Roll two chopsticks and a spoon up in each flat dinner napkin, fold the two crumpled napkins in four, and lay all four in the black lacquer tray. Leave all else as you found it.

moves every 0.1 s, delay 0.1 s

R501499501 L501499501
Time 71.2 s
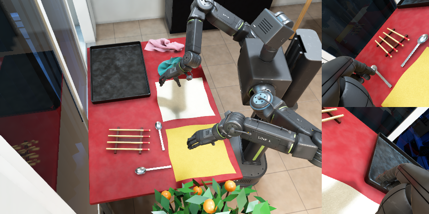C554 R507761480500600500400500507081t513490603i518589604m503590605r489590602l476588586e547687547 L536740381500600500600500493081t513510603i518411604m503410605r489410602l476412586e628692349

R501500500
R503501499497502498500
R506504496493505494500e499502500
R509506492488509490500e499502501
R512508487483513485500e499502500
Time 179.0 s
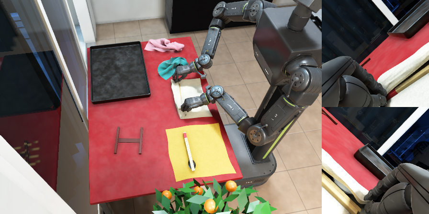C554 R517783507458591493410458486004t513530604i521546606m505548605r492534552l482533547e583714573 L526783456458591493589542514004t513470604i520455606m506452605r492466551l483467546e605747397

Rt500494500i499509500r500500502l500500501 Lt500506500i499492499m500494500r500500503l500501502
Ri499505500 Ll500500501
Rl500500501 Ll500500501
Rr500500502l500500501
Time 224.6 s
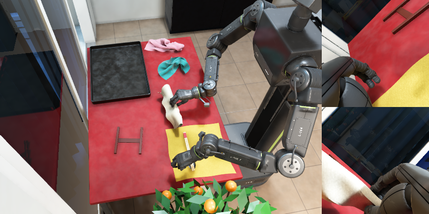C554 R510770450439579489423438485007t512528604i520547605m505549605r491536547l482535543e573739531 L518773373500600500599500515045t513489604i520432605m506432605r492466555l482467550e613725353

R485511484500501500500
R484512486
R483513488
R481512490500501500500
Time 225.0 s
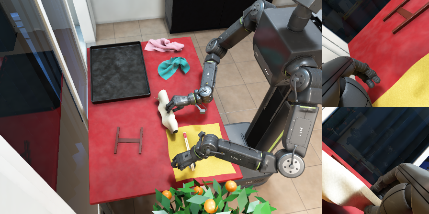C554 R505774445439579489423438486007t512528604i520547605m505549605r491536547l482535543e571739524 L518773373500600500599500515045t513489604i520432605m506432605r492466555l482467550e613725353

R479511492e491496480
R478510494500502500500e489494481
R477509495e486492482
R477508495e487492482
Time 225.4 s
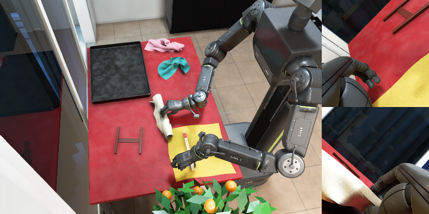C554 R497778442439579490422438487007t512528604i520547605m505549605r491536547l482535543e568738517 L518773373500600500599500515045t513489604i520432605m506432605r492466555l482467550e613725353

R477507497e489492484
R479505497e491493484 L501499501
R482504498
R485503498
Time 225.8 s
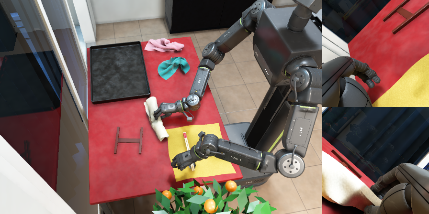C554 R489781440439579491422438487007t512528604i520547605m505549605r491536547l482535543e564735512 L518773373500600500599500515045t513489604i520432605m506432605r492466555l482467550e613725353

R488502499
R491501500
hold
hold
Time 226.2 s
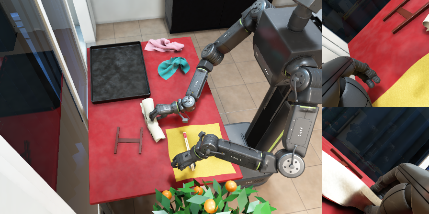C554 R485782439439579491422438487007t512528604i520547605m505549605r491536547l482535543e563734509 L518773373500600500599500515045t513489604i520432605m506432605r492466555l482467550e613725353

R500499501
hold
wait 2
R501497501500501497500
R500495501501501494500
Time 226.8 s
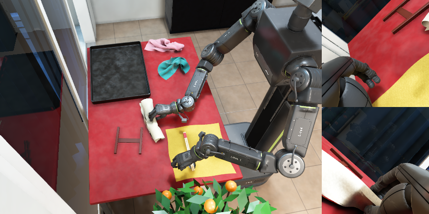C554 R484782439440579491422439488007t512528604i520547605m505549605r491536547l482535543e563734509 L518773373500600500599500515045t513489604i520432605m506432605r492466555l482467550e613725353

R500491501502500489500
R500488501502500485500
R500484501503500481500
R501483501503500479500
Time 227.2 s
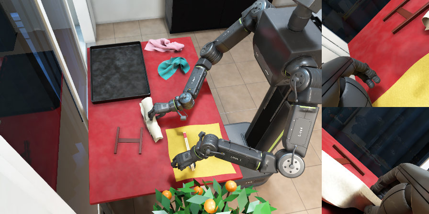C554 R484779440453588493413452487007t512528604i520547605m505549605r491536547l482535543e561732511 L518773373500600500599500515045t513489604i520432605m506432605r492466555l482467550e613725353

R503481502504499477500e482483505
R506480504504498477500m500493497e481482505
R508479506504497477500
R510480507504497477500
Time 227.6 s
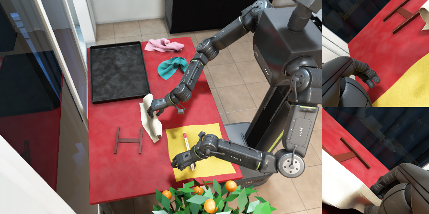C554 R487773440478597497404478484007t512528604i520547605m505549605r491536547l482535543e555727513 L518773373500600500599500515045t513489604i520432605m506432605r492466555l482467550e613725353

R512481509504497477500
R514483510505497477500
R514484511505497477500
R515487513505498477500e486482501
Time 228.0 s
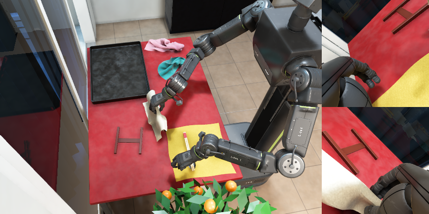C554 R492768444505600501402505480007t512528604i520546605m506549605r491536547l482535543e551722514 L518773373500600500599500515045t513489604i520432605m506432605r492466555l482467550e613725353

R516489515505498477500e483477504
R518490517505498478500e480471508
R518491518505498479500e479466510
R518492519505499480500e480463511
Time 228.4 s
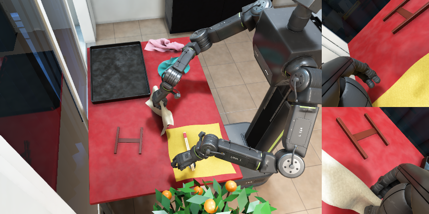C554 R498764448530595507408531478007t512528604i520546605m506549605r491536547l482535543e545713517 L518773373500600500599500515045t513489604i520432605m506432605r492466555l482467550e613725353

R517494520504500482500e483467510
R515496519504500484500e488473508
R514497516503500487500e492479507
R512498514503500489500e494483504
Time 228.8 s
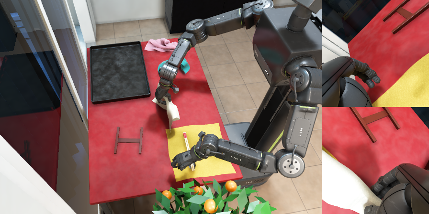C554 R504762454548587512416550479007t511528604i520546605m506549605r491536547l482535543e540704521 L518773373500600500599500515045t513489604i520432605m506432605r492466555l482467550e613725353

R510498511502500492500e495488502
R507499509502500494500e497492501
Re498495500
R503500503
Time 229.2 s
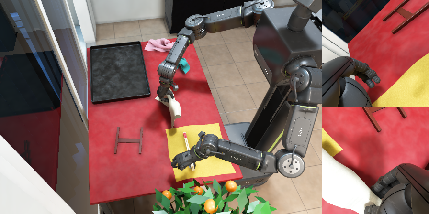C554 R507762457555582514420557480007t511528604i520546605m506549605r491536547l482535543e539700522 L518773373500600500599500515045t513489604i520432605m506432605r492466555l482467550e613725353

hold
R501499501
hold
hold
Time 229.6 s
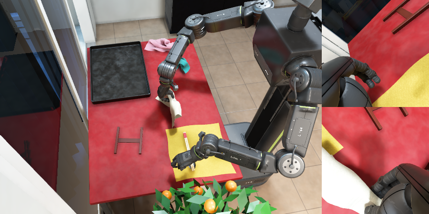C554 R507762458555582514420557480007t511528604i520546605m506549605r491536547l482535543e539700522 L518773373500600500599500515045t513489604i520432605m506432605r492466555l482467550e613725353

hold
R501499500499500502500
R501499500499500505500e499495504
R500499500498500508500e498490507
R499498499497500511500e497486509
R499499498496501515500e497485510
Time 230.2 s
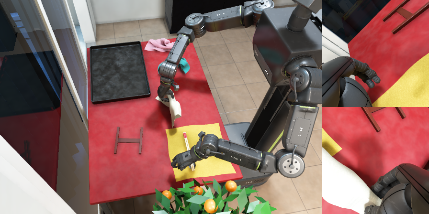C554 R507762457550586513417552480007t511528604i520546605m506549605r491536547l482535543e538697524 L518773373500600500599500515045t513489604i520432605m506432605r492466555l482467550e613725353

R499499498495501518500
R500500497495501520500
R500500496495501521500
R500500495495501522500
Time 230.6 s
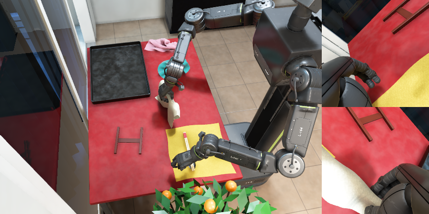C554 R506762456531595508408532478007t511528604i520546605m506549605r491536547l482535543e538695529 L518773373500600500599500515045t513489604i520432605m506432605r492466555l482467550e613725353

R499500494494501523500
R499500494494501523500
R500501493494501523500e503510501
R500502492495502522500
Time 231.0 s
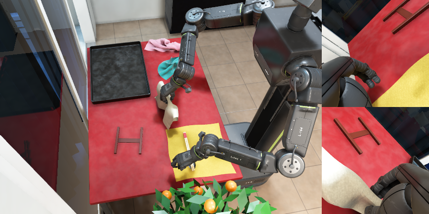C554 R504763454505600501402505478007t511528604i520546605m506549605r491536547l482535543e540698531 L518773373500600500599500515045t513489604i520432605m506432605r492466555l482467550e613725353

R500502491495502522500
R500502491495502522500
R500503491495502521500
R500503491496503520500i499492497
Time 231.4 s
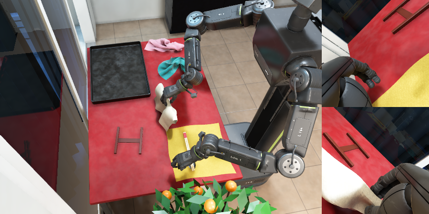C554 R503764450479598496404478481007t511528604i520546605m506549605r491536547l482535543e541704529 L518773373500600500599500515045t513489604i520432605m506432605r492466555l482467550e613725353

R500503491497503518500
R501502491497503516500e504513484
R501502491497502514500t503516495e504512485
R501502491497502513500e507516487
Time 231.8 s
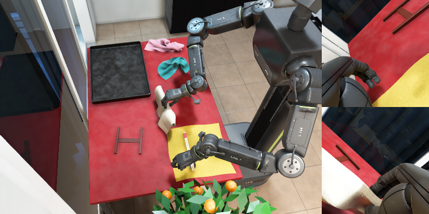C554 R502765447459591494410458486006t511528604i521546605m506549605r491536547l482535543e543709524 L518773373500600500599500515045t513489604i520432605m506432605r492466555l482467550e613725353

R501503492498502511500e511523490
R501502494499502509500e514526494
R501502496499502508500e516525496
R501501497499502506500e513520497
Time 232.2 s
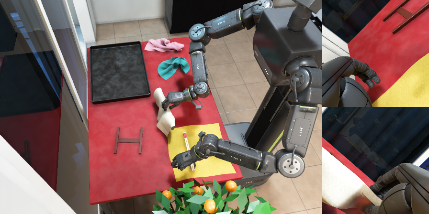C554 R502765444448585493416447489006t511529604i521546605m506548605r491536547l482535543e547717522 L518773373500600500599500515045t513489604i520432605m506432605r492466555l482467550e613725353

R501501498499501505500m499493497
hold
hold
R501499501500500501500
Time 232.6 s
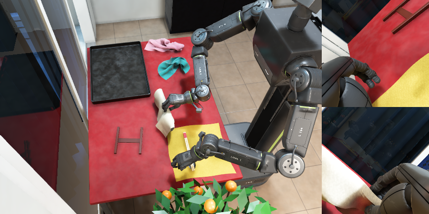C554 R502766443443582493419443490006t511529604i521546605m505548605r491536547l482535543e549720521 L518773373500600500599500515045t513489604i520432605m506432605r492466555l482467550e613725353

Rm500493497
hold
hold
Ri498492497
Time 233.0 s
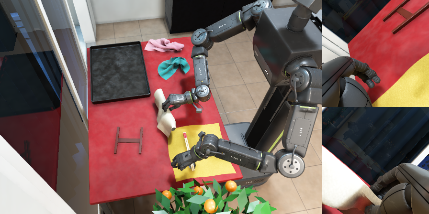C554 R502766443443582493419442490006t511529604i521546605m506548605r491536547l482535543e549720521 L518773373500600500599500515045t513489604i520432605m506432605r492466555l482467550e613725353

hold
hold
Rt503516494
hold
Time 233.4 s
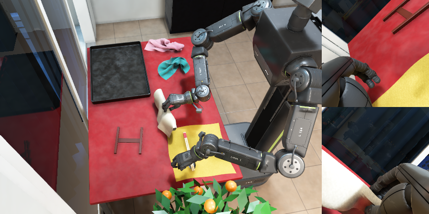C554 R502766443443582493419442490006t511529605i521545605m506548605r491536547l482535543e549720521 L518773373500600500599500515045t513489604i520432605m506432605r492466555l482467550e613725353

hold
hold
hold
hold
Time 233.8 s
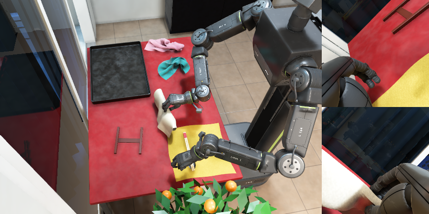C554 R502766443443582493419442490006t511529604i521545605m506548605r491536547l482535543e549720521 L518773373500600500599500515045t513489604i520432605m506432605r492466555l482467550e613725353

hold
hold
hold
hold
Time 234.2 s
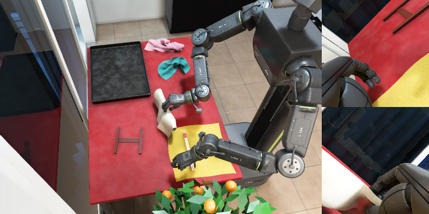C554 R502766443443582493419442490006t511529604i521545605m506548605r491536547l482535543e549720521 L518773373500600500599500515045t513489604i520432605m506432605r492466555l482467550e613725353

hold
hold
hold
hold
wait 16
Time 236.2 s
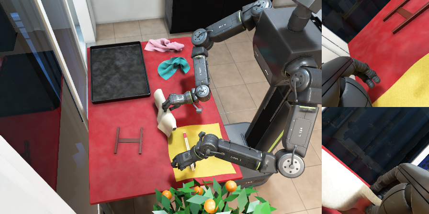C554 R502766443443582493419442490006t511529604i521545605m506548605r491536547l482535543e549720521 L518773373500600500599500515045t513489604i520432605m506432605r492466555l482467550e613725353

hold
hold
hold
hold
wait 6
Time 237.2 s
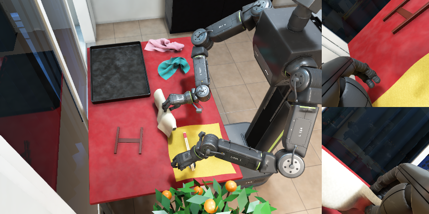C554 R502766443443582493419442490006t511529604i521545605m506548605r491536547l482535543e549720521 L518773373500600500599500515045t513489604i520432605m506432605r492466555l482467550e613725353

hold
hold
hold
hold
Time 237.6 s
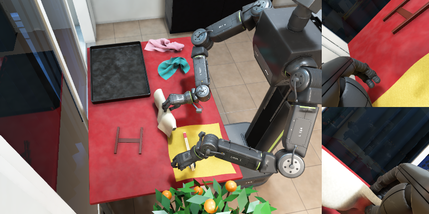C554 R502766443443582493419442490006t511529604i521545605m506548605r491536547l482535543e549720521 L518773373500600500599500515045t513489604i520432605m506432605r492466555l482467550e613725353

hold
hold
hold
R497502500e504505498
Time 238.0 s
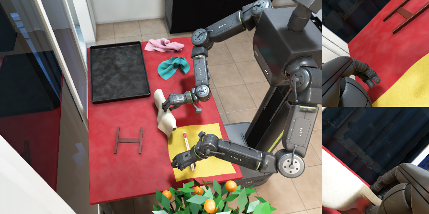C554 R502766443443582493419442490006t511529604i521545605m506548605r491536547l482535543e549720521 L518773373500600500599500515045t513489604i520432605m506432605r492466555l482467550e613725353

R493506499500500501500e506508497
R488510498e509512495
R486512498500500502500e510514493
R484513497499500502500e511514491
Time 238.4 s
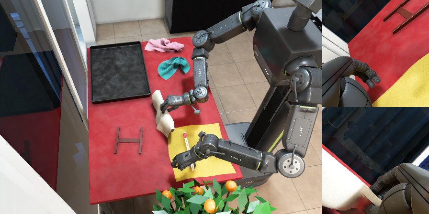C554 R498769442442581493419442490006t511529604i521545605m506548605r491536547l482535543e552723519 L518773373500600500599500515045t513489604i520432605m506432605r492466555l482467550e613725353

R483514497499501503500
R483514497
R483513497500501503500
R483513497500501502500
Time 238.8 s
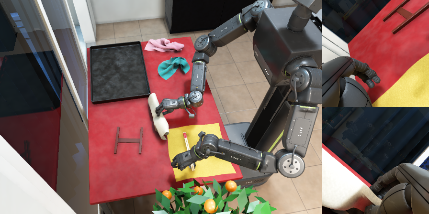C554 R492774441440580493421440491006t511529604i521545605m506548605r491536547l482535543e554726515 L518773373500600500599500515045t513489604i520432605m506432605r492466555l482467550e613725353

R483513497500501502500
R483513498499501502500
R484512499
R486511499499501501500
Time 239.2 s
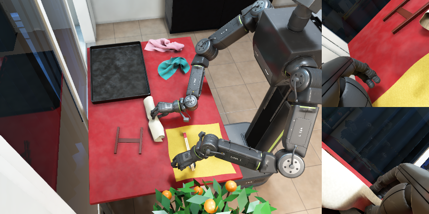C554 R485779440438578494422438492006t511529604i521545605m506548605r491536547l482535543e555727509 L518773373500600500599500515045t513489604i520432605m506432605r492466555l482467550e613725353

R489509499500501501500
R492507499
R494504499500501501500
hold
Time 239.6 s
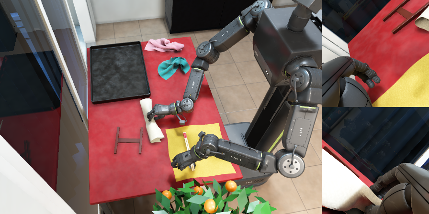C554 R482782439437578495423437493006t511529604i521545605m506548605r491536547l482535543e556727504 L518773373500600500599500515045t513489604i520432605m506432605r492466555l482467550e613725353

R499500501
hold
R501500501
Rm499492496
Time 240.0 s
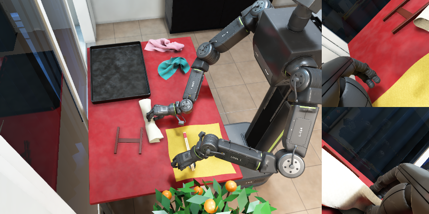C554 R481782439437578495423437494006t511529604i521545605m506548605r491536547l482535543e556727504 L518773373500600500599500515045t513489604i520432605m506432605r492466555l482467550e613725353

hold
hold
hold
hold
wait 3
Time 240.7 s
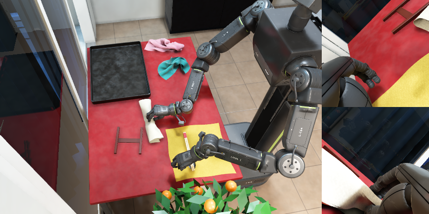C554 R481782439437578495423437493005t511529604i521545605m506548605r491536547l482535543e556727503 L518773373500600500599500515045t513489604i520432605m506432605r492466555l482467550e613725353

hold
hold
hold
hold
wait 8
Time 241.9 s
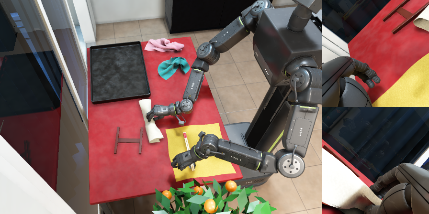C554 R481782439437578495423437494005t511529604i521545605m506548605r491536547l482535543e556727503 L518773373500600500599500515045t513489604i520432605m506432605r492466555l482467550e613725353

hold
hold
hold
hold
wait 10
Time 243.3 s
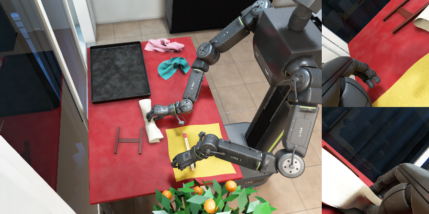C554 R481782439437578495423437494005t511529604i521545605m506548605r491536547l482535543e556727503 L518773373500600500599500515045t513489604i520432605m506432605r492466555l482467550e613725353

hold
hold
hold
hold
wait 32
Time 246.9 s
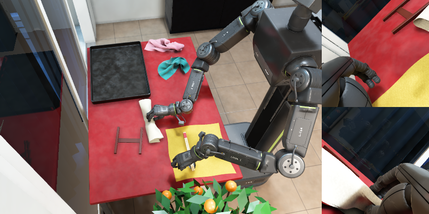C554 R481782439437578495423437494005t511529604i521545605m506548605r491536547l482535543e556727503 L518773373500600500599500515045t513489604i520432605m506432605r492466555l482467550e613725353

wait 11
R500501501
R500502501
R500503501
R500503502
hold
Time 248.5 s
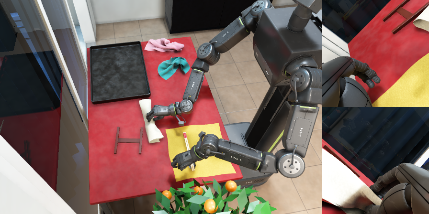C554 R481783439437578495423437494005t511529604i521546605m506548605r491536547l482535543e556727503 L518773373500600500599500515045t513489604i520432605m506432605r492466555l482467550e613725353

hold
R500500501
hold
hold
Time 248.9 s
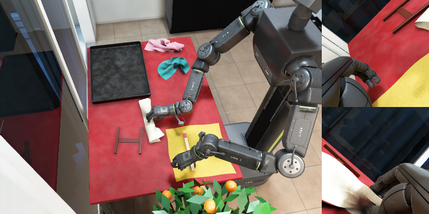C554 R481783439437578495423437493005t511529604i521546605m506549606r491536547l482535543e556727502 L518773373500600500599500515045t513489604i520432605m506432605r492466555l482467550e613725353

hold
hold
hold
Rt503514496i497493498m499493497
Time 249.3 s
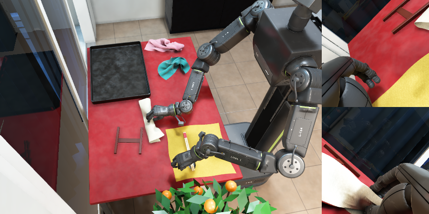C554 R481783439437578495423437493005t511529604i521546605m506549606r491536547l482535543e556727502 L518773373500600500599500515045t513489604i520432605m506432605r492466555l482467550e613725353

Rt502504499i499502500m499501499r500500501l500500501
Rt502490500i500513500m499512499r500499504l501498505
Rt502484500i500515499m500516499r500497506
Rt501483500i500516499m500515500r500498506l500499503
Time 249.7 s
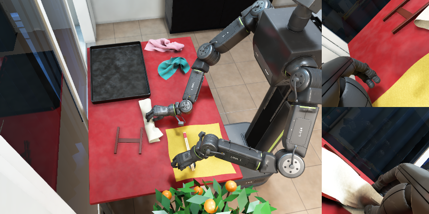C554 R481783439437578495423437493021t513524604i520556605m505558605r491535551l482533547e556727502 L518773373500600500599500515045t513489604i520432605m506432605r492466555l482467550e613725353

Rm500508501l500500501
Rt500488501i500505500m500502500l500500501
Rt500488501r500500501
Rt500487502r500500501l500500501
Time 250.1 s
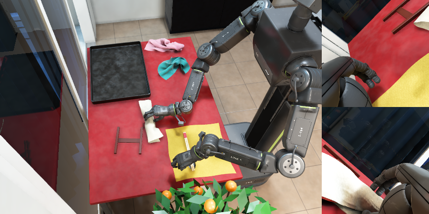C554 R481783439437578495423437494034t513519603i520566605m505566605r491534555l482533548e556727502 L518773373500600500599500515045t513489604i520432605m506432605r492466555l482467550e613725353

Rt500486501l500500501
Rt500485501l500500501
Rt500484501
Rt500483501
Rt500482500l501500501
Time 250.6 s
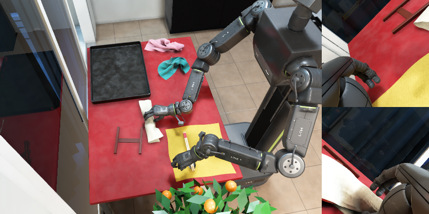C554 R481783439437577495423437494035t513518604i520566605m505565605r491534555l482533549e556727503 L518773373500600500599500515045t513489604i520432605m506432605r492466555l482467550e613725353

Rt500482500
Rt500481500
Rt500481500
Rt500480500
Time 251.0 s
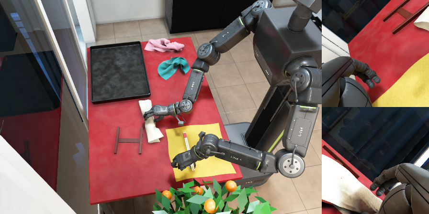C554 R481782439437577495423437494037t513516604i520566605m505565605r491534555l482533550e556727503 L518773373500600500599500515045t513489604i520432605m506432605r492466555l482467550e613725353

Rt500480500
Rt500477499i500502500m500503500
R502501502500500499500t500476499
R504496502500500498500t500476499
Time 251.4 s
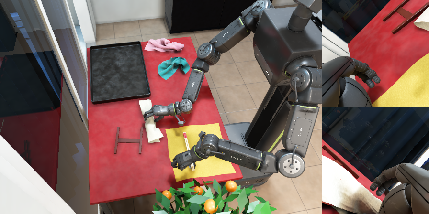C554 R481782439437578495423437494041t513514604i520567605m505568605r491534555l482533550e556727503 L518773373500600500599500515045t513489604i520432605m506432605r492466555l482467550e613725353

R506489502500500495500t500476498
R509482503501500492500t500479498e491492519
R514477503501499488500t500486498e488489522
R518474502502498485500t500502500
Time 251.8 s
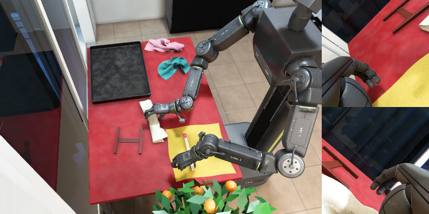C554 R483777439444583495418444493063t513492603i520568605m505568605r491534555l482533550e553725509 L518773373500600500599500515045t513489604i520432605m506432605r492466555l482467550e613725353

R522476499502497483500t500515501
R524480497502495482500t500516501
R522484496502494483500t500512500
R520488495502494484500t500506500
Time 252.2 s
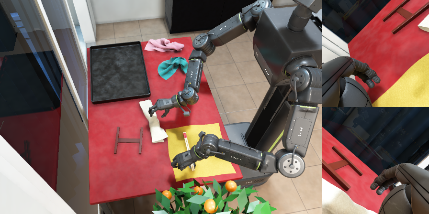C554 R491770438462592495409461488048t513508604i520568605m505568605r491534555l482533550e550721515 L518773373500600500599500515045t513489604i520432605m506432605r492466555l482467550e613725353

R518492495502494487500
R516494496502495489500
R512496497502496491500
R509497499501498493500
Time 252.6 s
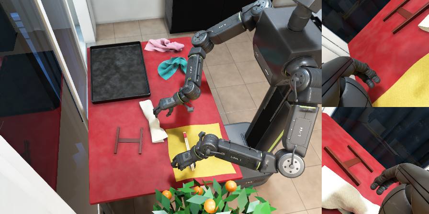C554 R497768436476597495405475481045t513510604i520568605m505568605r491534555l482533550e549719516 L518773373500600500599500515045t513489604i520432605m506432605r492466555l482467550e613725353

R506498499501498496500
R504499500500499498500
hold
hold
